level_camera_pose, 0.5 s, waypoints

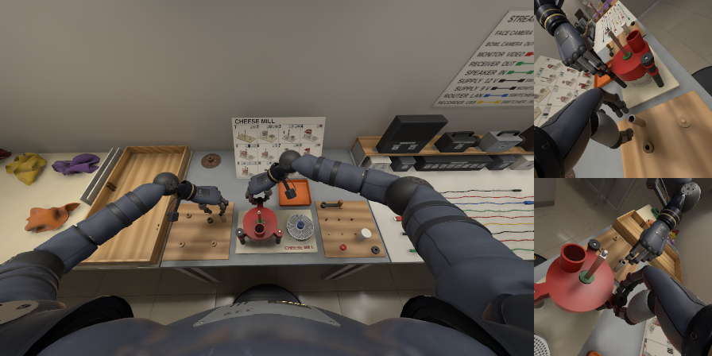R -28 633 349, 0 100 0, -99 0 -14, 22, tips 14 28 124, 23 65 125, 6 65 126, -10 43 56, -22 42 50. L -201 663 319, 0 100 0, -98 0 -18, 29, tips 15 -24 124, 24 -69 125, 7 -69 125, -10 -40 66, -21 -39 60. Base. Head 0 54. Camera 1625, 0 81 58, 100 0 0
R493658337500600500401500486022t500500500i500500500m500500500r500500500l500500500 L450666330500600500402500482029t500500500i500500500m500500500r500500500l500500500 B500500500 E500500

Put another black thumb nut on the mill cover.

R493659337500600500422500563008t502504499i500499499m500497499r500499504l501499503 L450666330500600500402500482030r500500501l501500500
